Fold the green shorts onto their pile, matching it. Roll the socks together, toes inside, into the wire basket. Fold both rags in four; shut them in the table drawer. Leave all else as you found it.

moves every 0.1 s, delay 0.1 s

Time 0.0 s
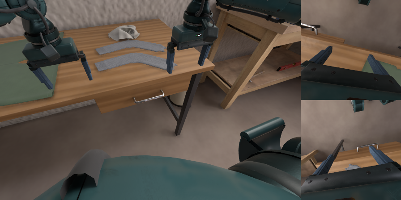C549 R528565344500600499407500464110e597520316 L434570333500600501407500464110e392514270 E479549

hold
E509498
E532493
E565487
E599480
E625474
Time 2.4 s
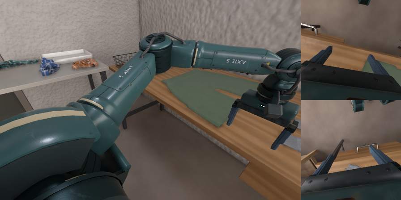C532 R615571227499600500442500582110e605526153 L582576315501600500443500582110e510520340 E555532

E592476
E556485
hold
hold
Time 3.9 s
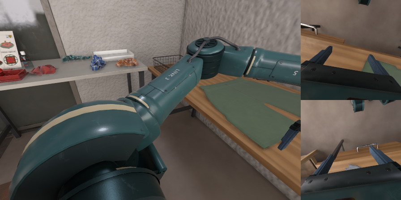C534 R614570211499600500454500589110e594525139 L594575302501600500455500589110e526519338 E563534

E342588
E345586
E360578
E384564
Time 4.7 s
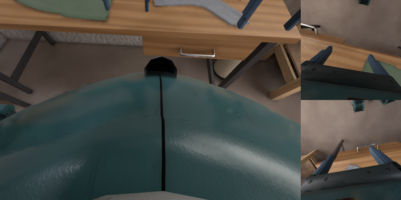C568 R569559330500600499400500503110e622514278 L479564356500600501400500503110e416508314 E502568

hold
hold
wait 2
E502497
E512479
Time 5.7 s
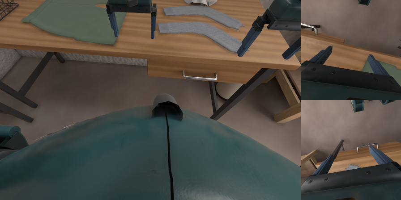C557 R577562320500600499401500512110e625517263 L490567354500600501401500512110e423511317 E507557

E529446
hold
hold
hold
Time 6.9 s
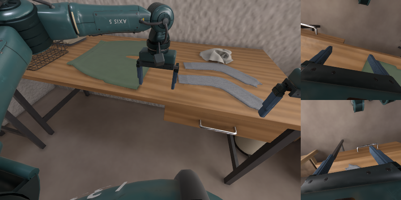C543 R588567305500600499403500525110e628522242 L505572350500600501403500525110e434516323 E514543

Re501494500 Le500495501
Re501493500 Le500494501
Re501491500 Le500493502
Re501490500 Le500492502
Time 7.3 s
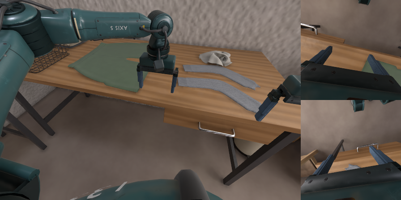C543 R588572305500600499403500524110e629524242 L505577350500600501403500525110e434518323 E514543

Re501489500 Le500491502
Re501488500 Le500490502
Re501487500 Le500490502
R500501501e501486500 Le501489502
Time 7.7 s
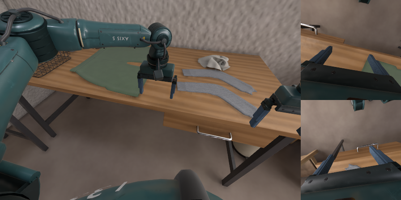C543 R588580305500600499403500524110e629527242 L505585350500600501403500525110e434522324 E514543

Re500485501 Le501489502
Re500485501 Le501488502
Re501485501 Le501488502
Re500484501 Le502488502
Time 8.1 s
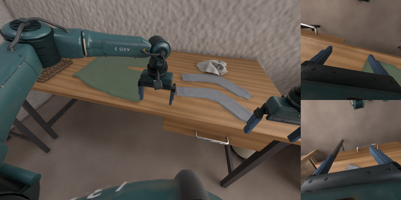C543 R588588305500600499403500524110e629530242 L505593350500600500403500525110e435526325 E514543

Re500485501 Le502489502
R500500501e500485502 Le501489502
Re500484502 Le502488501
Re500486502 Le502490501
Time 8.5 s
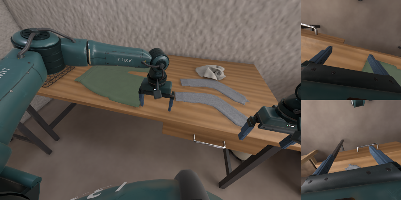C543 R588598305500600499403500524110e629533243 L505603350500600501403500525110e435531326 E514543

R500499500e500487502 Le502490501
Re500485503 Le503489501
Re499484503 Le503488501
R500500500e499485503 Le503489501
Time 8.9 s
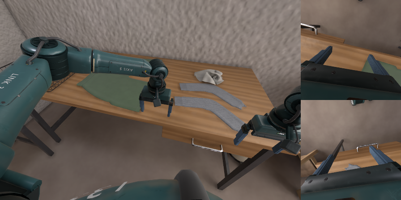C543 R588607305500600499403500524110e629536244 L505612350500600500403500525110e437535326 E514543

Re499487503 Le502490501
Re499488503 L500499500e503492500
R500499501e499490503 Le503493500
Re499490503 Le503492500
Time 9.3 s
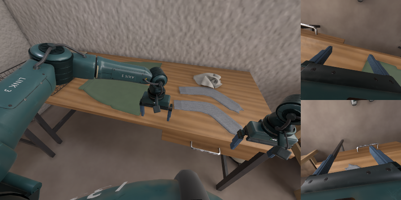C543 R588614305500600499403500524110e629537246 L505619350500600501403500525110e438538326 E514543

Re499489503 Le503492500
Re499491502 Le503493500
hold
R500499500e500495500 Le501498500
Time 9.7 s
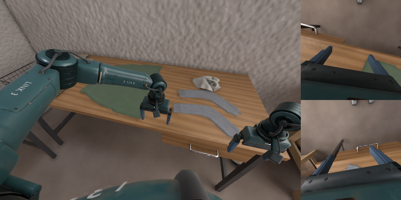C543 R588620305500600499403500524110e628539247 L505626350500600501403500525110e439542326 E514543

L500499500
hold
hold
hold
B501502500
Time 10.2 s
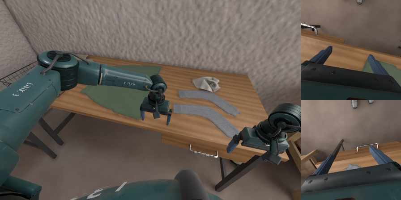C543 R588621305500600499403500524110e628539247 L505626350500600501403500525110e439542326 E514543

B503505500
B506508500
B508511500
B510515500
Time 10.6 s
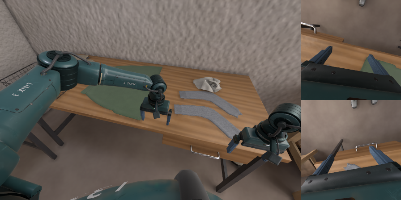C543 R588621305500600499403500524110e629539247 L505626350500600501403500525110e440542326 E514543

B512518500
B514520500
B516523500
B517525500
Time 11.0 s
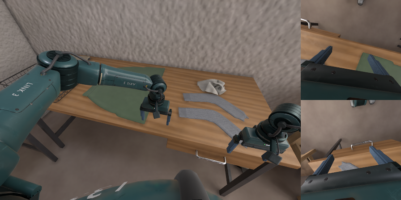C543 R588621305500600499403500524110e629539246 L505626350500600501403500525110e440542325 E514543

B519528500
B521530500
B522532500
B523534500
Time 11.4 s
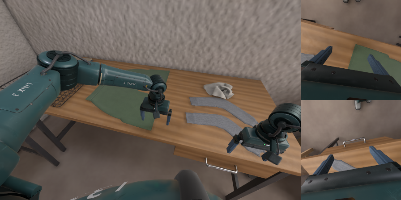C543 R588621305500600499403500524110e629539246 L505626350500600501403500525110e441542325 E514543

B524536500
B526537499
B526538499
B527539500
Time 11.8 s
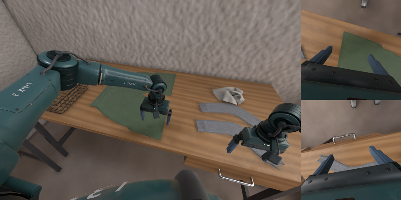C543 R588621305500600499403500524110e630539245 L505626350500600501403500525110e441542324 E514543

B527540500
B528541500
B528541500
B528541500
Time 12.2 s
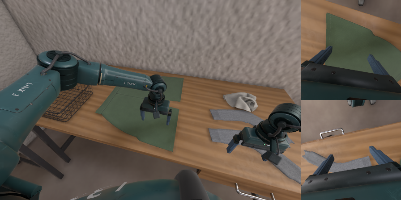C543 R588621305500600499403500524110e630539245 L505626350500600501403500525110e441542324 E514543

B528541500
B528541500
B527540500
B526538500
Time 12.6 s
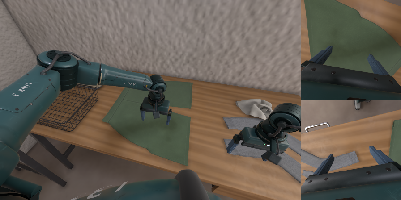C543 R588621305500600499403500524110e630539245 L505626350500600501403500525110e441542324 E514543

B525537500
B525536500
B524534500
B522532500
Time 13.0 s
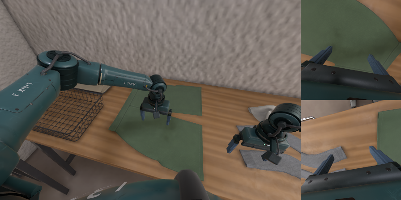C543 R588621305500600499403500524110e630539245 L505626350500600501403500525110e441542324 E514543

B520530500
B519528499
B518526499
B516523500
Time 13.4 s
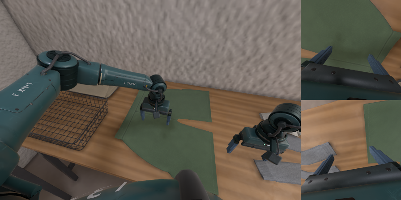C543 R588621305500600499403500524110e629539246 L505626350500600501403500525110e440542325 E514543

B514520500
B512518500
B510515500
B508512500
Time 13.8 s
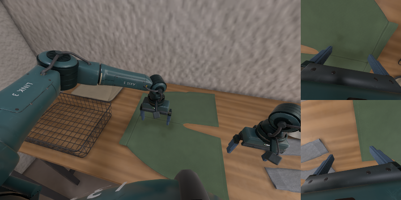C543 R588621305500600499403500524110e629539246 L505626350500600501403500525110e440542326 E514543

B506508500
B503505500
hold
hold
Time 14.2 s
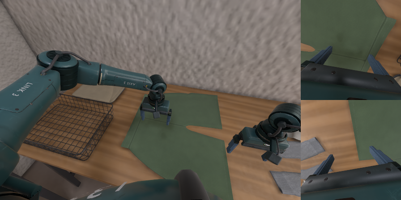C543 R588621305500600499403500524110e628539247 L505626350500600501403500525110e439542326 E514543

hold
hold
hold
L493497504502498500500
L485494509505496500500
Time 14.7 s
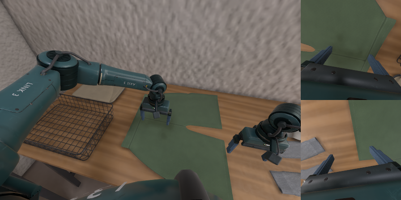C543 R588621305500600499403500524110e628539247 L505626350500600501403500525110e439542326 E514543

L475491516508493500500
L468489520509491501500
L465486522510490501500
L465486521510490501500
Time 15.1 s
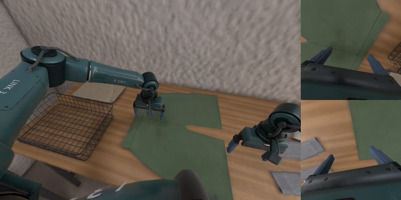C543 R588621305500600499403500524110e628539247 L496623356499599511401498516110e431539325 E514543

L464486522511490500500
L464487522511490500500
L464487522511489501500
L465487521510489501500
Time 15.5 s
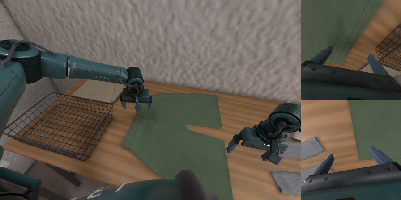C543 R588621305500600499403500524110e628539247 L481617366497597526400496501110e419534322 E514543

L465486522510490501500e480491491
L464486522511490501500e482491491
L464486522511490501500
L464486521511490501500
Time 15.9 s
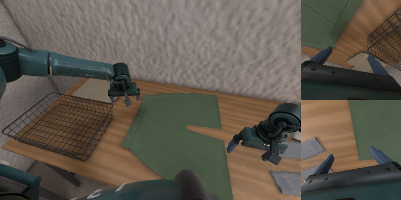C543 R588621305500600499403500524110e628539247 L466611375490592539401496485110e411531319 E514543

L465485521511490501500
L466486520510491501500
L472488517508492500500
L479492512506494500500
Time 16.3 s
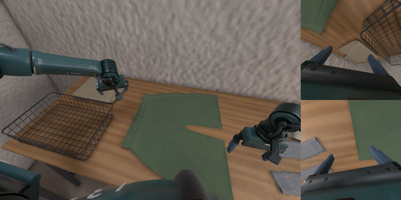C543 R588621305500600499403500524110e628539247 L451604384483584551404498471110e403530314 E514543

L489496507504497500500
L496499502
hold
hold
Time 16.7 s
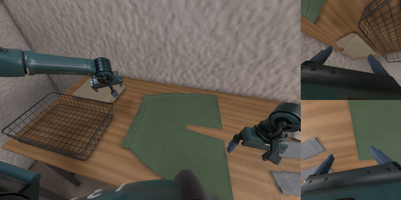C543 R588621305500600499403500524110e628539247 L445602387481581555406501466110e401530313 E514543

R499500497500503500500 L503500496499498500500
R497501494500507500495 L505501490498496498495
R495502491500511500500 L508501484497494496500
R494502489500514500495 L509502481496492495497
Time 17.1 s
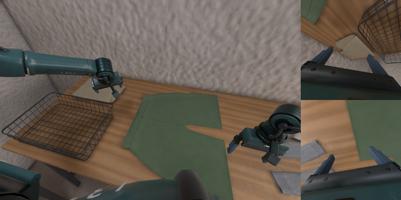C543 R587621303500600499405500531105e628539246 L447602384480583553407502462105e401530313 E514543

R493503488500515500500 L511504479495492495500
R494503488500515500497 L511505479495492495496
R494504488500515500500 L510505479495492495500
R493504488500515500496 L510506479495491494497
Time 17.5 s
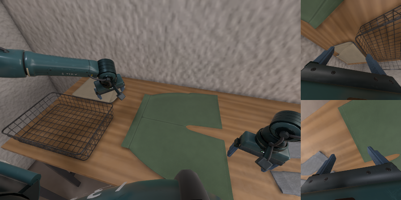C543 R584622298500600499414500550098e629540244 L451604376481587545413506451098e401530313 E514543

R493504488500515500500 L510507479495491494500
R494504488500516500497 L510507480495491495497
R494504488500516500500 L510508480495492495500
R494505488500515500497 L510508480495492494496e501502501
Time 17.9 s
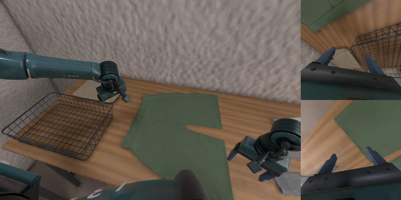C543 R582624293500600499428500569091e630541242 L455607367483592536420509440092e402531313 E514543

R494505489501515500500 L509509480495491494500e500500500
R494505489501515500496e501502496 L509509480496491494497
R495506488500515500500e501503496 L509510480496492495500
R494505489500515500497e500500499 L509509481495492495496
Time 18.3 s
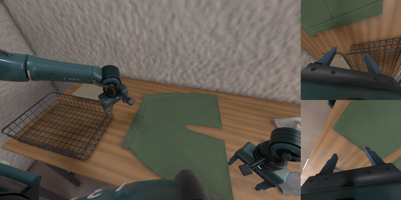C543 R579626289500600500444500583084e630543240 L459611358487595528429511430085e402532314 E514543

R494506488500515500500e500503498 L508511481495492495500
R494505489500515500495 L508511482495491494496
R495506489500515501500 L507511482495491495500
R495506490500515501494 L507511482495491496494
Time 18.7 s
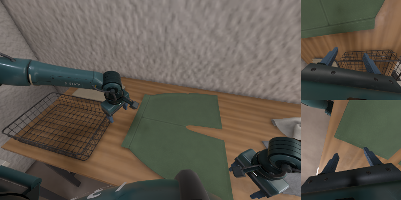C543 R577629284500600500464500593076e630544239 L463615351491598520440511421077e402534314 E514543

R495506490500515500500 L507513482496491496500
R495507490500516500494 L507515482496490497494
R494507489500516500500 L506517482495490497500
R495508489500515500494 L507519482495490497494
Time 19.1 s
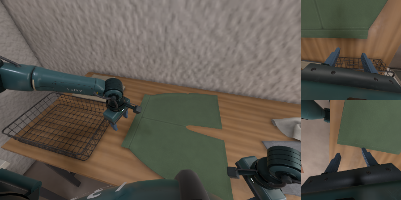C543 R574631279500600500486500599064e630546238 L465621343494599513452508413065e402537314 E514543

R495509490500515500500 L506521483495490497500
R495509490500515500495 L506522483496490497494
R495509490500515500500 L505522484496490498500
R495509491500515500497 L505522484495491498497
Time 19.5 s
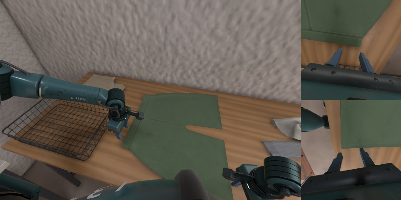C543 R572635275500600500508500600053e630549237 L468630336497600505466504406053e403542315 E514543

R496507492500512500500 L504519487496492498500
R497505495500508500500 L504514490497494498500
R499503497500504500500 L502508495
hold
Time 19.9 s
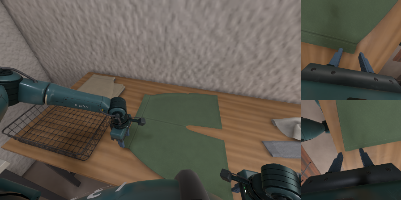C543 R571638272500600500524500597050e630551237 L470638331499600500476499403050e405547315 E514543

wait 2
R500501500 L499501500
R499503499 L499503500
R498505498 L499505499
R498505498 L499505499
